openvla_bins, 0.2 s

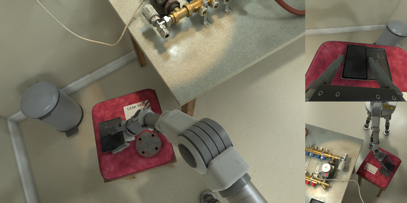R -175 177 875, -59 47 65, -25 -88 40, 80. Camera 1383, -12 -38 -92

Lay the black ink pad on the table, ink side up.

128 128 128 128 128 128 245
